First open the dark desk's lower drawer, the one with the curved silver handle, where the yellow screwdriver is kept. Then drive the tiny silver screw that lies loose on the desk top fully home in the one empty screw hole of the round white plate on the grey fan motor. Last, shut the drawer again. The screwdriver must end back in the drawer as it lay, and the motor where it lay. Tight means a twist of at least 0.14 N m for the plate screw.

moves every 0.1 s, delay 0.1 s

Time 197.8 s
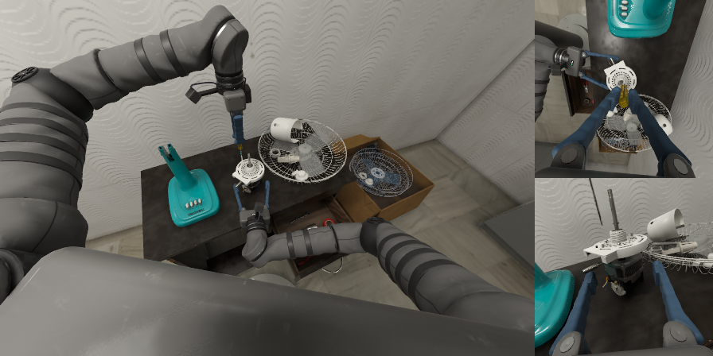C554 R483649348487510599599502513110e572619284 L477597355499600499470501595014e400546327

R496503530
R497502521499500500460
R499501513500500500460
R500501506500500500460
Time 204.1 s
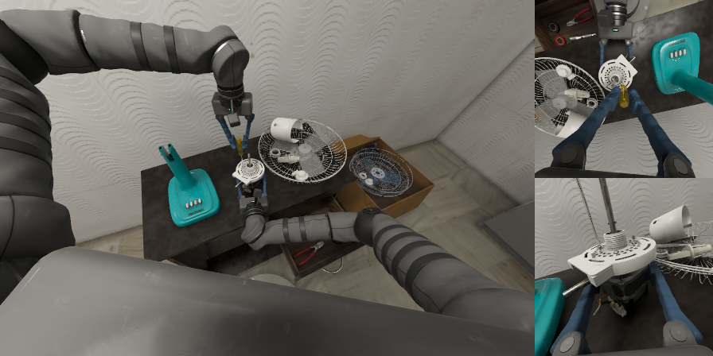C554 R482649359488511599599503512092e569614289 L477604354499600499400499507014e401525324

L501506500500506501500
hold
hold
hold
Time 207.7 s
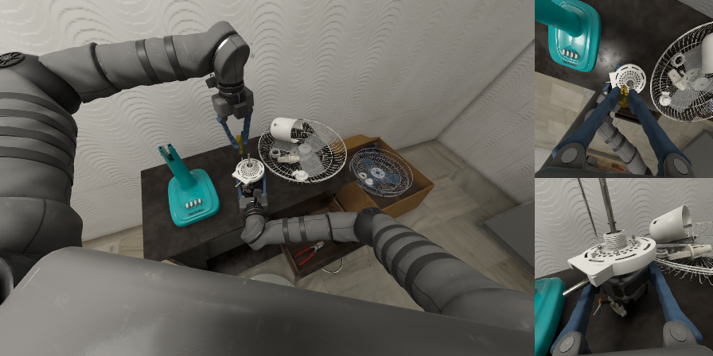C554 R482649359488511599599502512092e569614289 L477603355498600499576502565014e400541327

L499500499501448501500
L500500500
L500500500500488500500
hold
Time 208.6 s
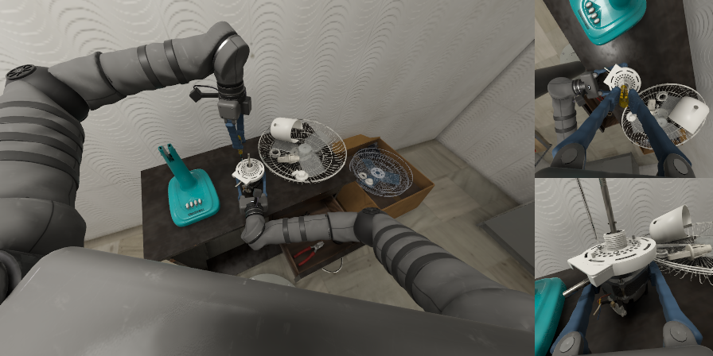C554 R482649359488511599599502512092e569614289 L476603355498600499519501598014e399545327

L501507500
L501509500500501501500
L500508500500506500500
L500506500500512500500
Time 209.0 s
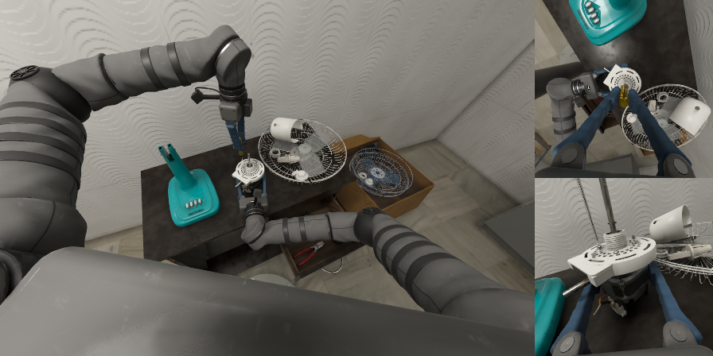C554 R482649359488511599599502512092e569614289 L477604355497600499519501598014e400546327

L500506501499520500500
L500506500499528500500
L500506500499537500500
L500506500499544500500
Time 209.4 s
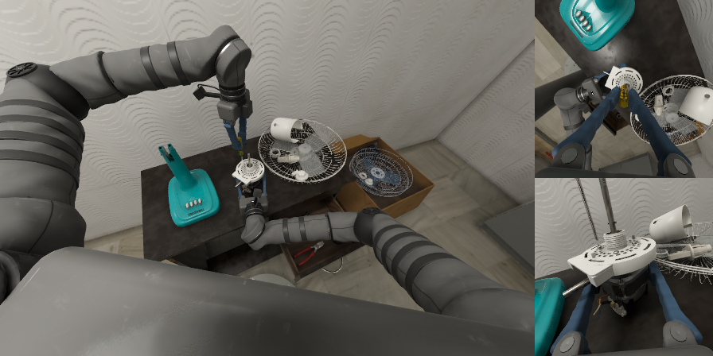C554 R482649359488511599599503512092e569614289 L477604355497600499541502591014e400545327

L500506500499552500500
L500507500499559500500
L500507501498566500500
L500507501498571500500
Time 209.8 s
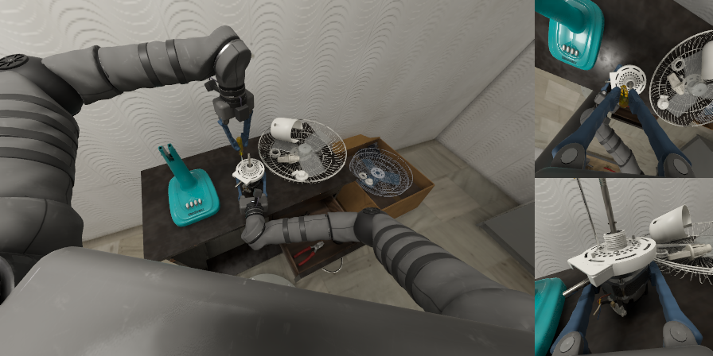C554 R482649359488511599599503512092e569614289 L477604355498600500583502555014e400541327

L500507501498574499500
L500506500499575499500
L500506500499576499500
L500506499499576499500
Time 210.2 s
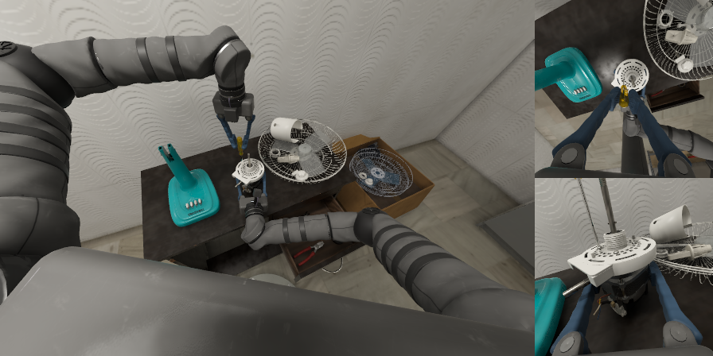C554 R482649359488511599599502512092e568614289 L477604355498600500598502478014e400537326

L499506500499576499500
L499506501498575499500
L500506499499575500500
L500506500499575500500
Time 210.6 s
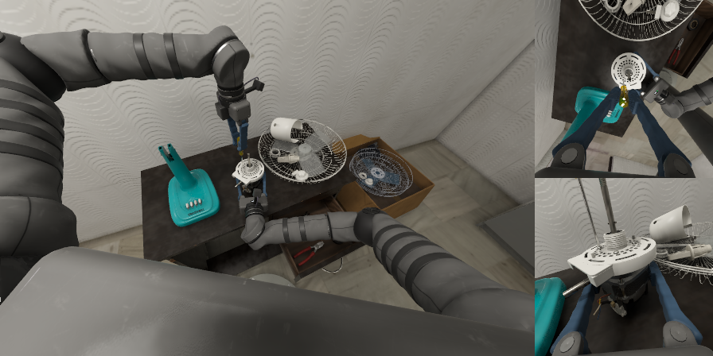C554 R482649359488511599599502512092e568614289 L477604355499600499550500413014e400533326

L500506500499576500500
L498506500499576499500
L498507500499576499500
L500507501499576500500
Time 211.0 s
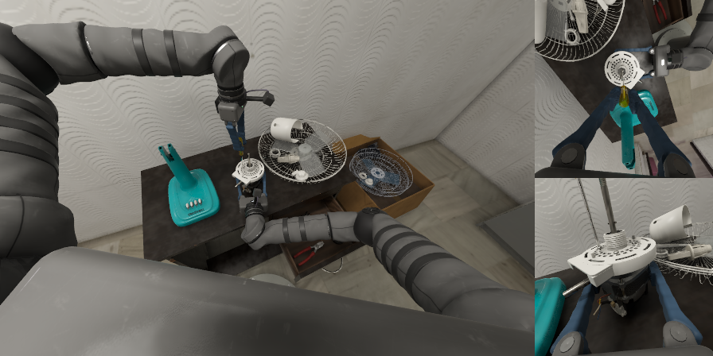C554 R482649359488511599599502512092e569614289 L477604354500600499470499405014e400530325

L500507501499576500500
L500507501499575500500
L500507502499569500500
L500506500499561500500
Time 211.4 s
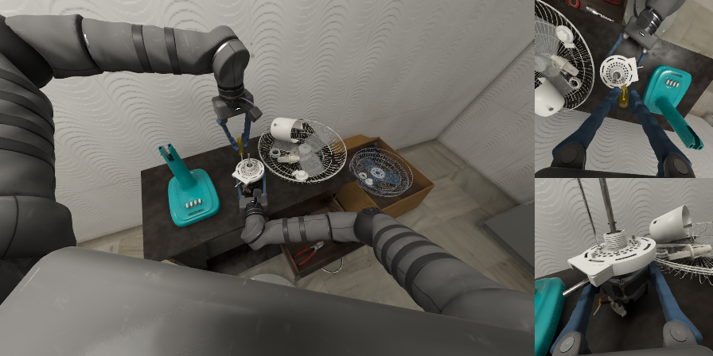C554 R482649359488511599599502512092e568614289 L477604355499600498409498458014e401527325

L500507501499550500500
L500507501499540500500
L500506501499526500500
L499506500500515500500
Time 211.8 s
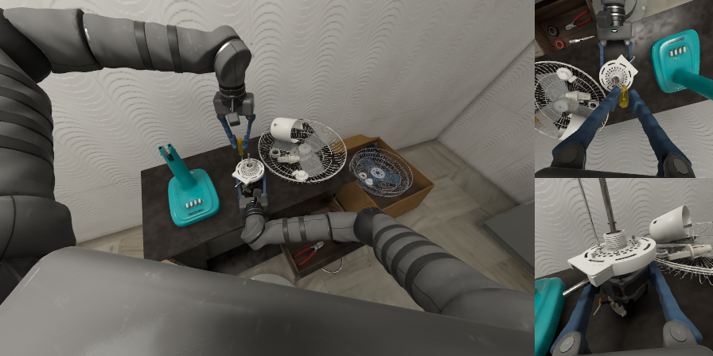C554 R482649359488511599599502512092e568614289 L477604355498600498401498510014e402524325

hold
hold
hold
L499506500500500500500
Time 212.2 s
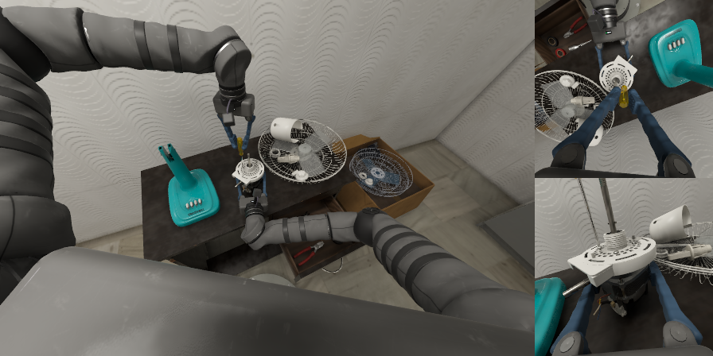C554 R482649359488511599599502512092e568614289 L477604355498600498402498519014e402524325

L499504500
L499498500
L499496500500497500500
L499496500500491500500
L500496501500477500500
L500498500501456500500
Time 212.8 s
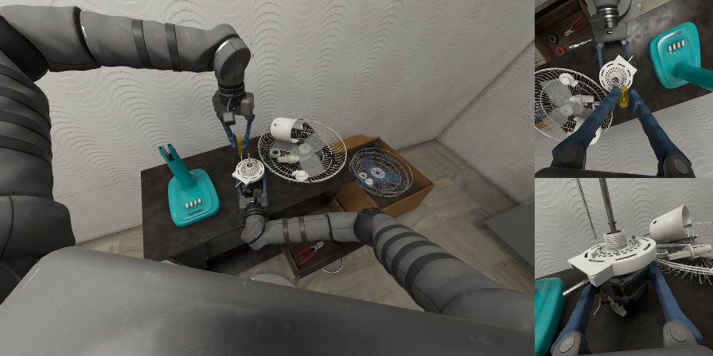C554 R482649359488511599599502512092e569614289 L477604354498600498401498513014e402524324

L500499501501439500500
L501500501501429501500
L500500500501438500500
L500500500501459500500
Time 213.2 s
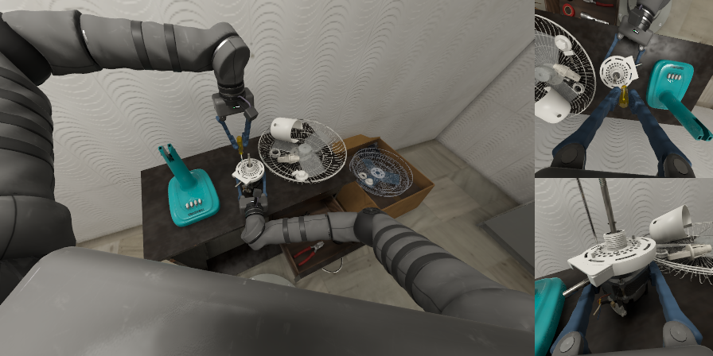C554 R482649359488511599599502512092e569614289 L477603355499600498413498451014e401525324

hold
hold
hold
hold
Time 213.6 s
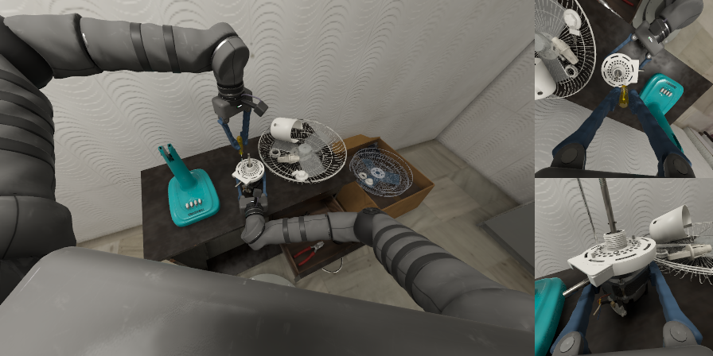C554 R482649359488511599599502512092e569614289 L477603355499600499428499431014e401527324

L501500501500477501500
L501500501500453501500
L501500501501435501500
L500500500502428501500
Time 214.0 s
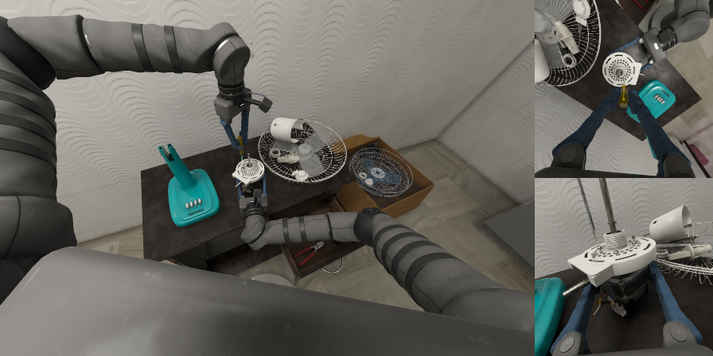C554 R482649359488511599599502512092e569614289 L477603355499600498451498413014e401527325

L498500500502426500500
L499500500502425500500
L499500501501425500500
L500500501501425501500
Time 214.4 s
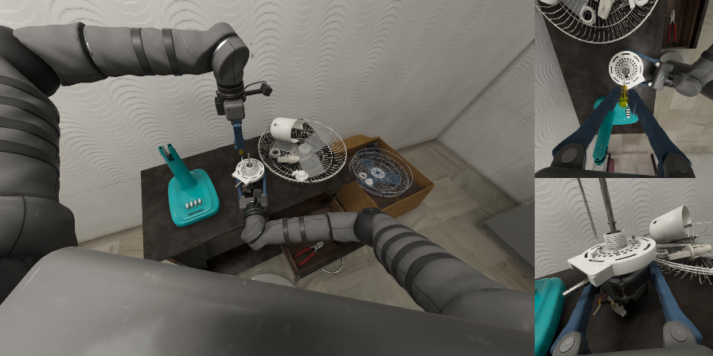C554 R482649359488511599599502512092e569614289 L477603355499600500530500405014e400531325

L500500501501425501500
L499500501501425501500
L500500499502425501500
L500500499502425501500
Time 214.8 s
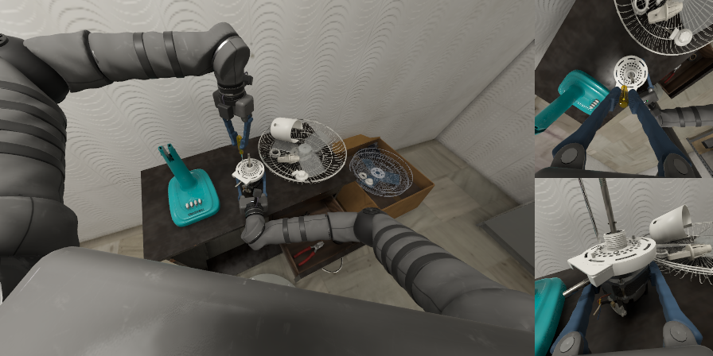C554 R482649359488511599599502512092e569614289 L477603355499600500591501458014e400534326

L500500499502425501500e500509502
L499500500501425501500
L500500500501425501500
L500500500501425501500
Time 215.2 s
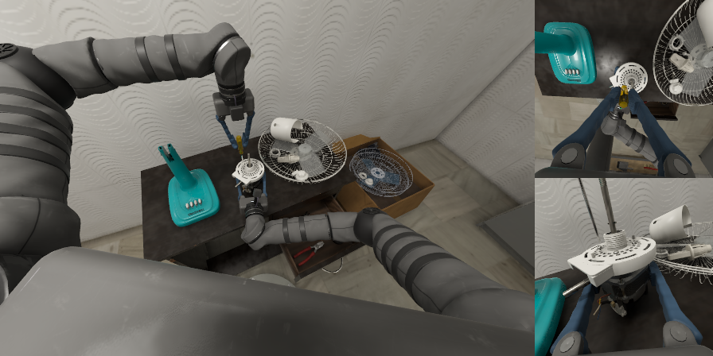C554 R482649359488511599599502512092e569614289 L477603355497600500592502538014e400538326

L500501500501425501500
L500500500501428501500
L499501499501448500500
L500500499501470500500
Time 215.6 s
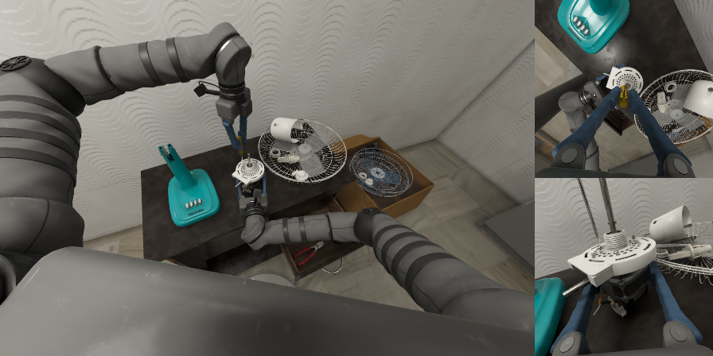C554 R482649359488511599599502512092e569614289 L477603355497600499536502593014e400542327

hold
hold
hold
hold
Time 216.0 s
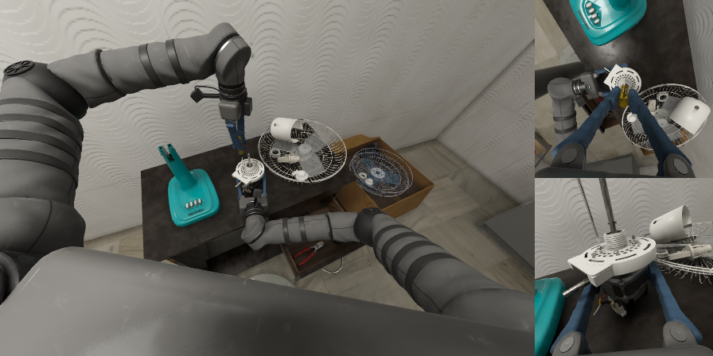C554 R482649359488511599599502512092e569614289 L477603354497600499519501598014e400544327

L500501501499500501500
L499503501
L499506500
L500509500500501501500
L501508500500506501500
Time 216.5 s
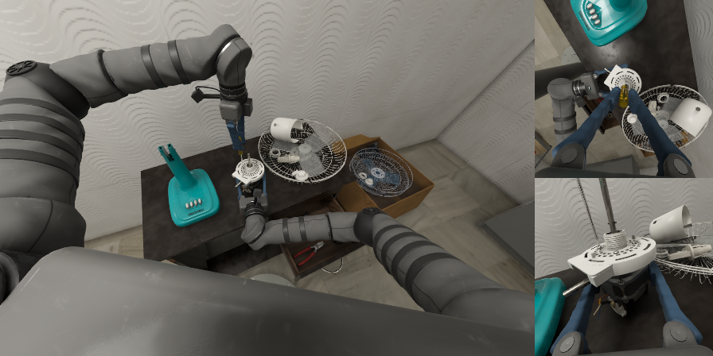C554 R482649359488511599599502512092e569614289 L477604355496600498519502598014e400544327

L500506500500512500500
L500506501499520500500
L499506501499528499500
L499506500499536499500
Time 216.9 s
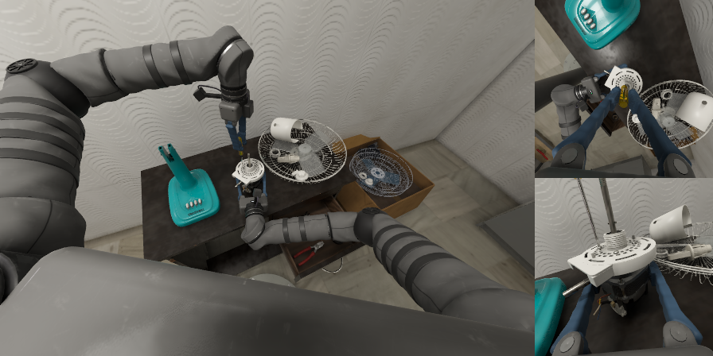C554 R482649359488511599599502512092e569614289 L477604355496600499532503595014e401543328

L499506499500544499500
L499506499500552499500
L500506500499559500500
L500506500499566500500
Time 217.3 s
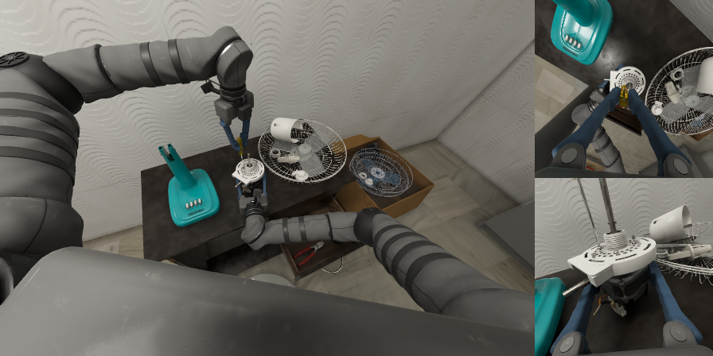C554 R482649359488511599599502512092e569614289 L477604355496600500573503568014e400541327

L500506500499571500500
L499506501498574499500
L500506501498575500500
L500506502498575500500
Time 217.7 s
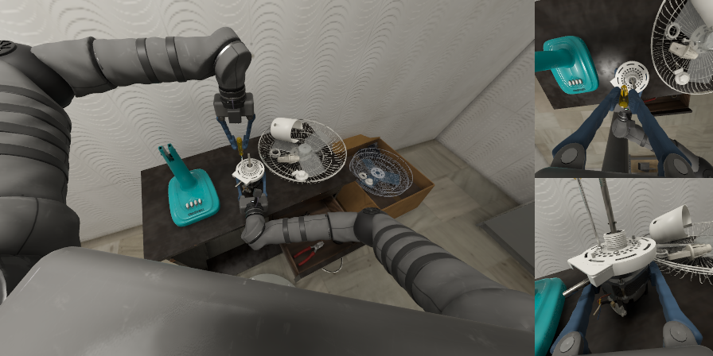C554 R482649359488511599599503512092e569614289 L477604355497600501600503498014e400537326

L501506501499576500500
L501506500499576500500
L500506499499576499500
L499506500498575499500
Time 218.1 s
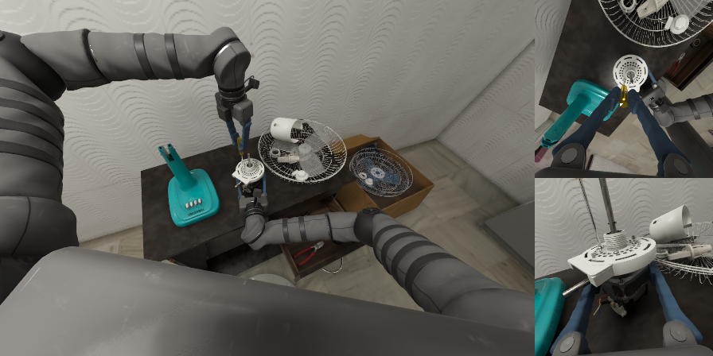C554 R482649359488511599599502512092e568614289 L477604355498600502566502425014e400533326

L499506500498575499500
L499506500498575499500
L499506500498576499500
L499507500498576499500
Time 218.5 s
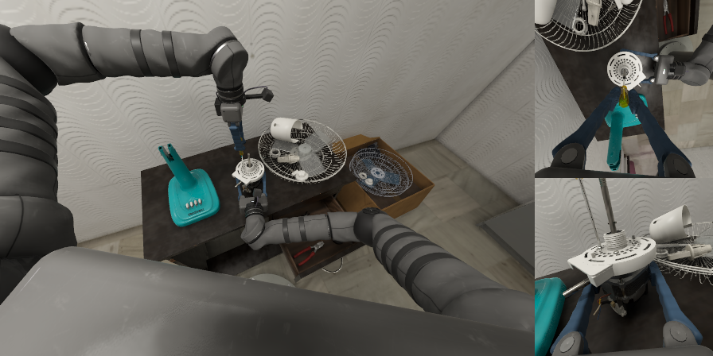C554 R482649359488511599599502512092e568614289 L477604355500600500490500400014e399530325

L500507500498576500500
L500507499499576500500
L500507499499574500500
L499507500499569500500
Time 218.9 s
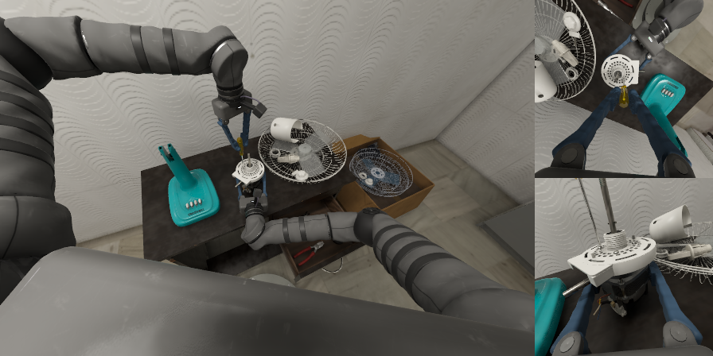C554 R482649359488511599599503512092e569614289 L477604355501600498420499440014e400527324

L499507500499561500500
L499507501499551500500
L499507501499540500500
L499507502499526500500
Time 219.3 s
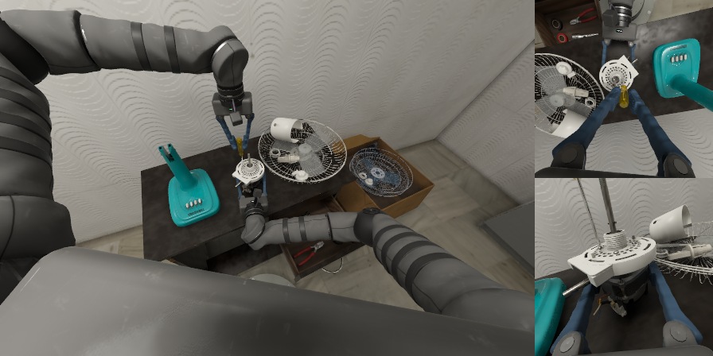C554 R482649359488511599599503512092e569614289 L477605354500600497400500502014e401525324

hold
L501506501500506501500
hold
hold
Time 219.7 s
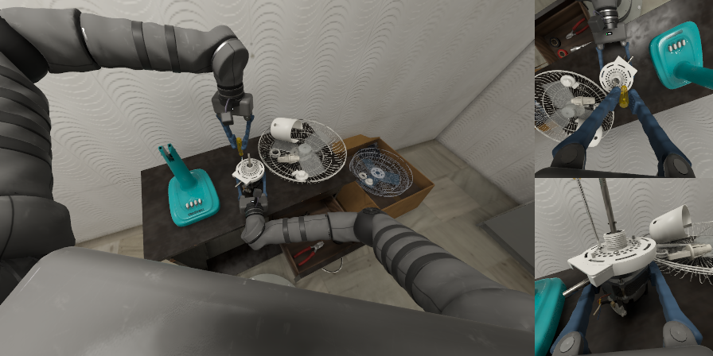C554 R482649359488511599599503512092e569614289 L477605354499600497402500518014e402524324

hold
L500501500
L499496500500499499500
L499495500500494499500
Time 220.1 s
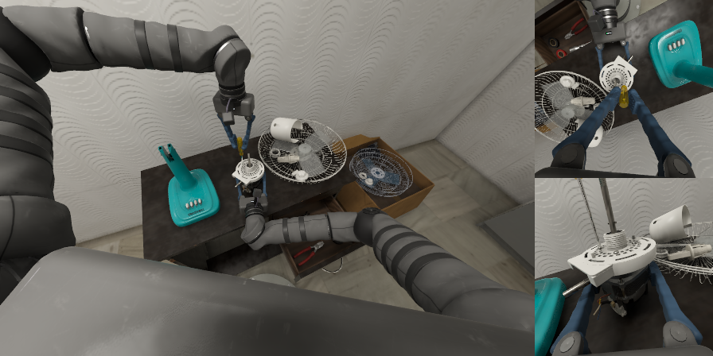C554 R482649359488511599599502512092e568614289 L477605355498600497402499519014e403524325

L500495500500486500500
L501497499501467501500
L500499500501449501500
L500500500501435501500
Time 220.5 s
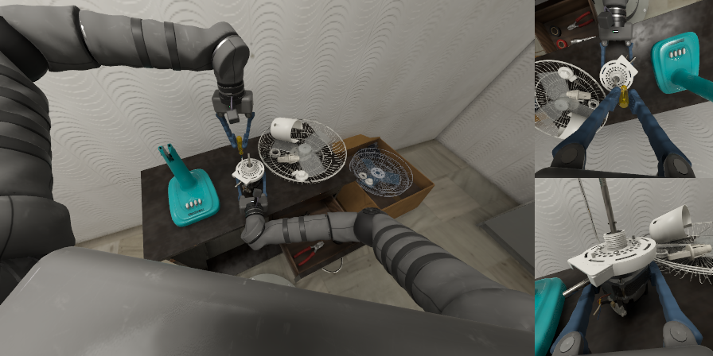C554 R482649359488511599599502512092e568614289 L477603355499600497400499497014e402524324

L499500500501429500500
L500500501501427500500
L500500499502426500500
L501500500502426501500
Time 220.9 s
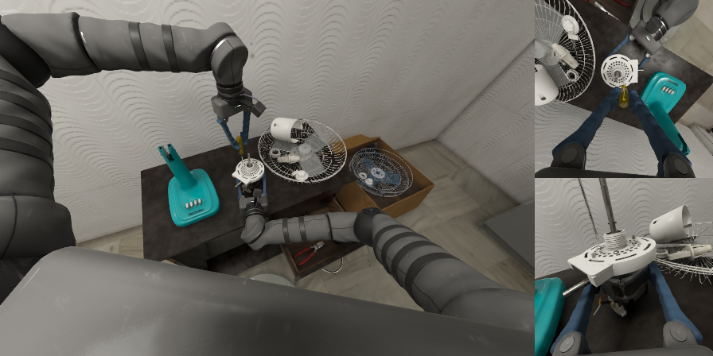C554 R482649359488511599599502512092e568614289 L477603354500600498430499428014e400526324

L500500501501426501500
L501500501501426501500e499505501
L499500500501426500500
L501500500502426501500
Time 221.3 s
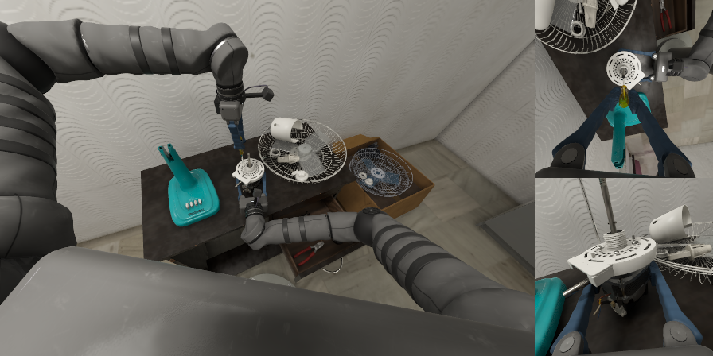C554 R482649359488511599599502512092e568614289 L477603355500600500505500400014e400529325

L500500500502426501500
L500500501501425501500
L500500501501425501500
L500500501501425501500
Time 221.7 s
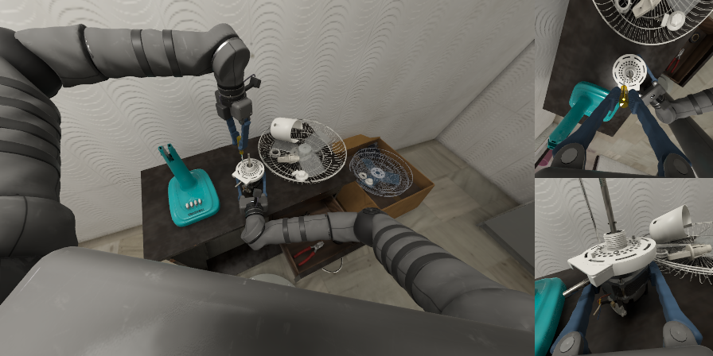C554 R482649359488511599599502512092e568614289 L477603355499600501577502436014e400531325

L500500500502430501500
L500501500501449501500
L499500499501471500500
hold
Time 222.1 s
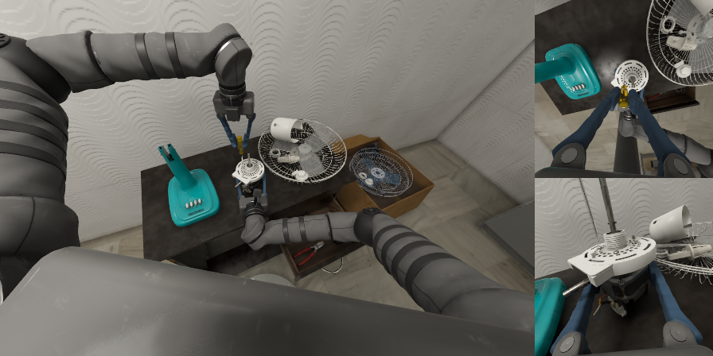C554 R482649359488511599599502512092e569614289 L477603355497600501600503501014e400534326

L500500500500496500500
hold
hold
hold
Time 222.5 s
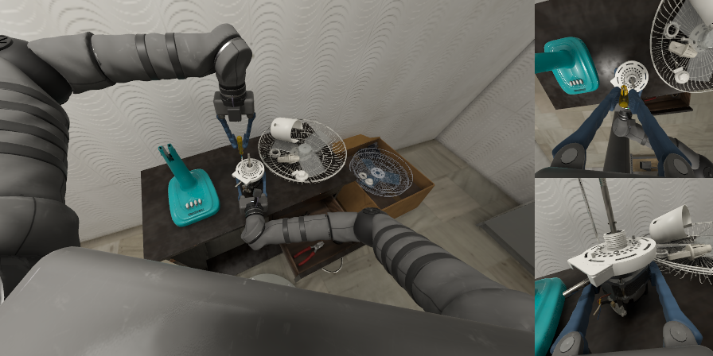C554 R482649359488511599599502512092e568614289 L477603355497600501600503507014e400535326

L499500500501476500500
L499500500501451500500
L499500500501432501500
L499500500501425501500
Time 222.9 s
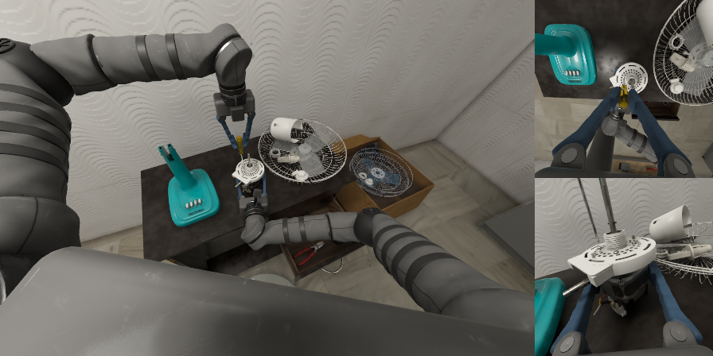C554 R482649359488511599599502512092e568614289 L477603355497600501593503536014e400536326

L499500500501423501500
L499500500501426501500
L500500499501445501500
hold
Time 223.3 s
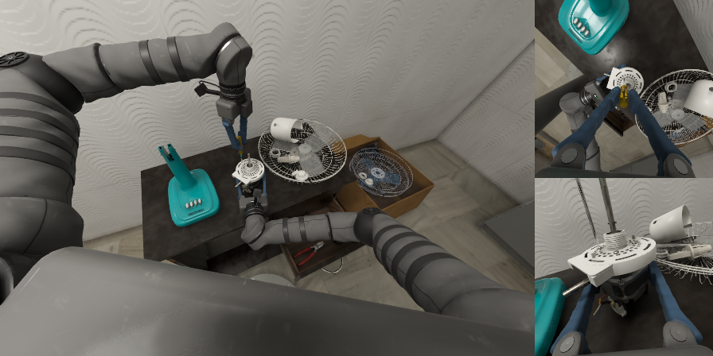C554 R482649359488511599599502512092e569614289 L477603355496600499537503593014e401541327

hold
L500500500500496500500
hold
hold
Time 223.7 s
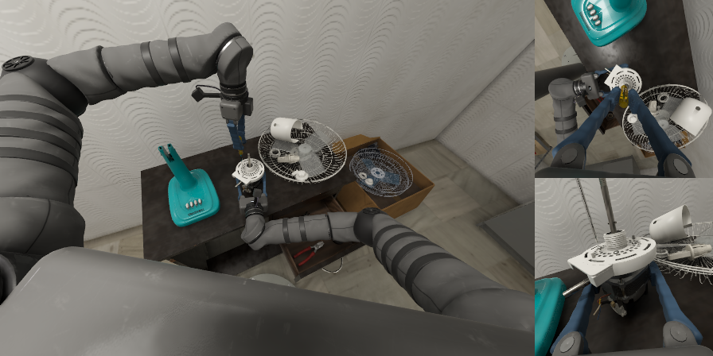C554 R482649359488511599599502512092e569614289 L477603354496600498519502598014e401542327

hold
L499501501500500499500
L499501500501500498500
L499501500
hold
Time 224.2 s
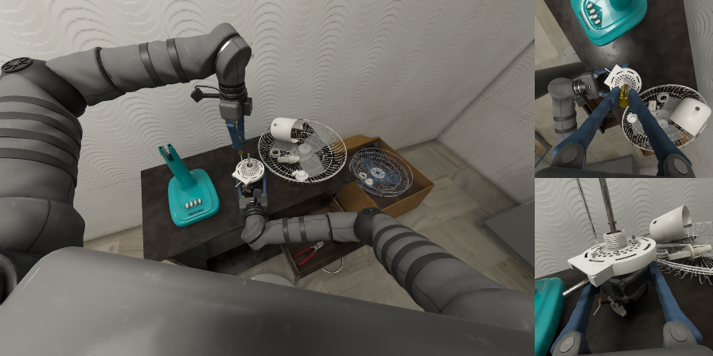C554 R482649359488511599599502512092e569614289 L477603354497600499519502598014e400543327

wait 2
L500501501
L501502501
L501506501
L500509500500501500500
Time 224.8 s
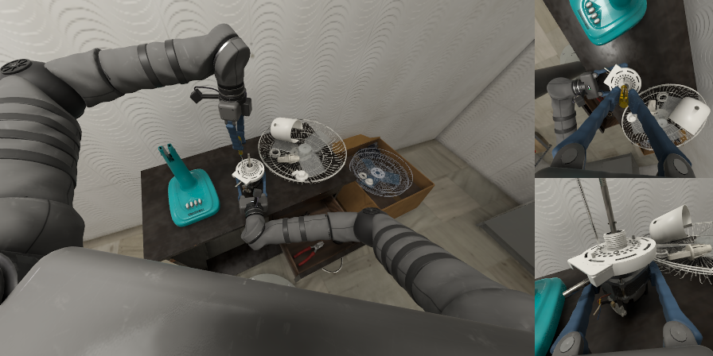C554 R482649359488511599599502512092e569614289 L477604355498600499519501598014e400543327

L500509500500506500500
L500507501499512500500
L500507500499520500500
L500507500499528500500
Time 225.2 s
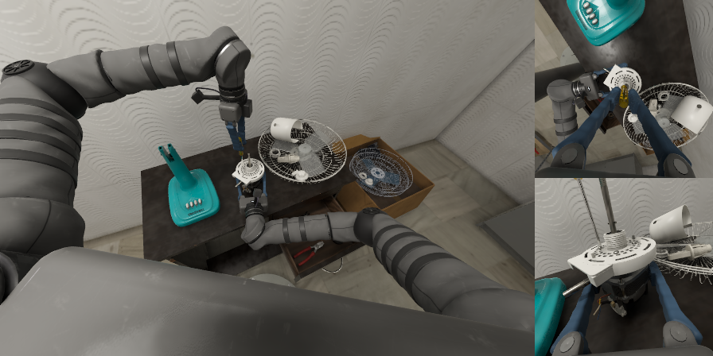C554 R482649359488511599599502512092e569614289 L477605355498600499524501597014e400543327

L500507500499536500500
L500507500499544500500
L500507500499552500500
L500507500499560500500
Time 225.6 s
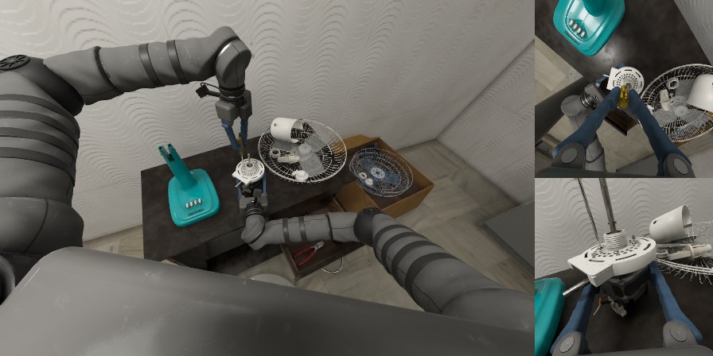C554 R482649359488511599599503512092e569614289 L477605355498600499556502583014e400541327

L500507500499566500500
L500507501498571500500
L500507501498574500500
L501507501498575500500
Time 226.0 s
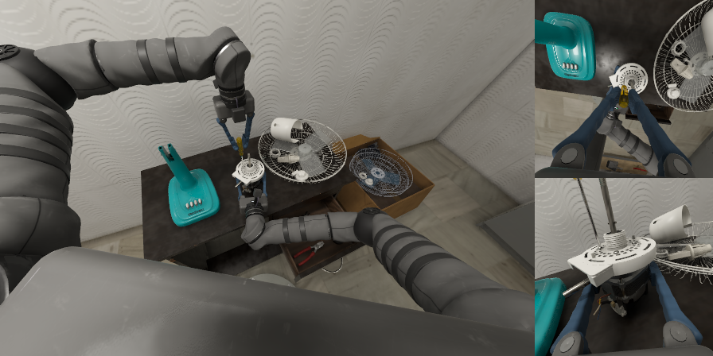C554 R482649359488511599599503512092e569614289 L477605355498600500596502529014e400538326

L500507500499576499500
L500507500499576499500
L500507500499576499500
L501507500499575500500
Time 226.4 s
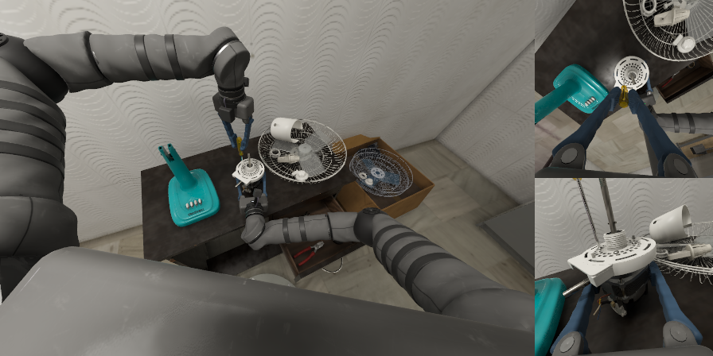C554 R482649359488511599599503512092e569614289 L477605355499600500586501449014e400534326

L501507500499575500500
L501507500499576500500
L501507501498576500500
L501507500498576500500
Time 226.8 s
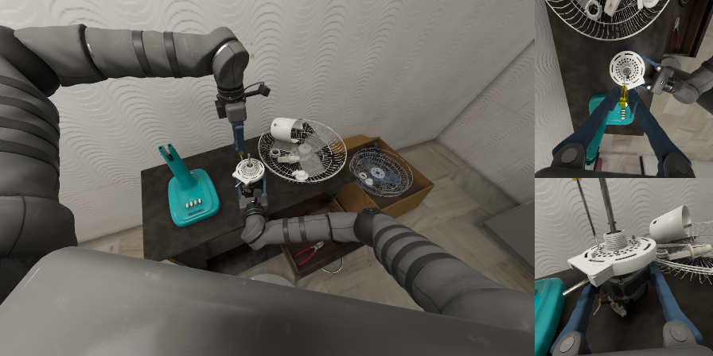C554 R482649359488511599599503512092e569614289 L477605355499600500521500402014e400530325

L501507499499576500500
L501507499499576500500
L501507499499576500500
L501507500498574500500
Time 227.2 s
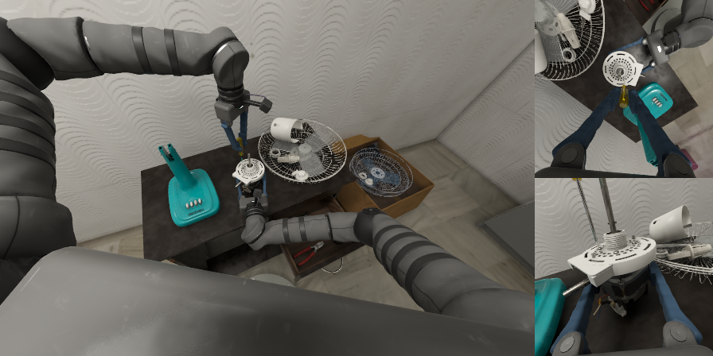C554 R482649359488510599599503512092e569614289 L477605355499600499442499419014e401527325

L501507500498569500500
L500507499499561500500
L500507499499551500500
L500507500499540500500
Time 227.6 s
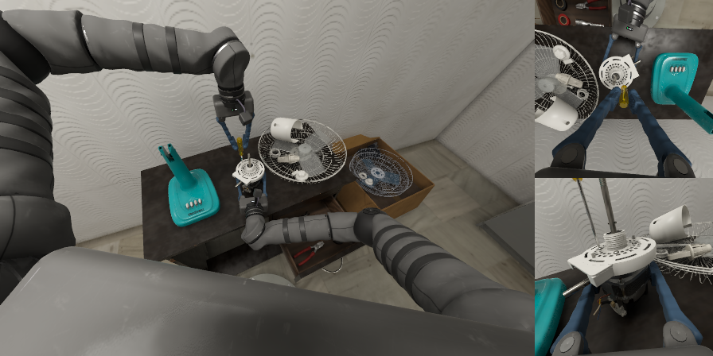C554 R482649359488511599599503512092e569614289 L477605355499600499402499482014e402525324

L499507500499526500500
hold
L500507499500506501500
hold
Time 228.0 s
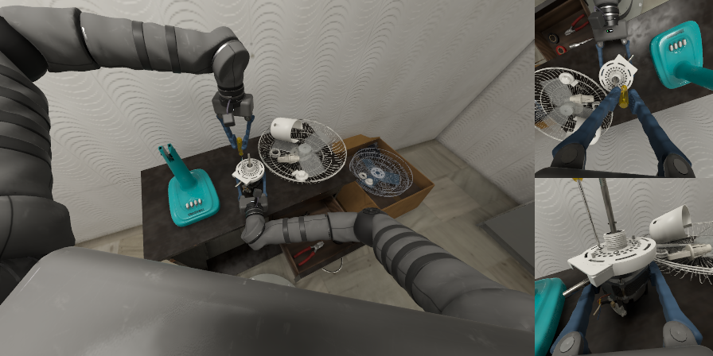C554 R482649359488511599599503512092e569614289 L477605355499600499401499517014e402524324

hold
hold
L500501499
L500496499500499500500
L500495499500493500500
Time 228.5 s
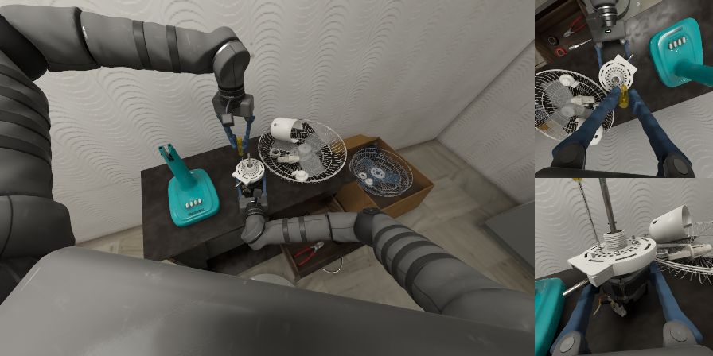C554 R482649359488511599599503512092e569614289 L477605355499600499402499519014e402523324

L500495499500482500500
L500497500500463500500
L501499500501445501500
L501500500501432501500
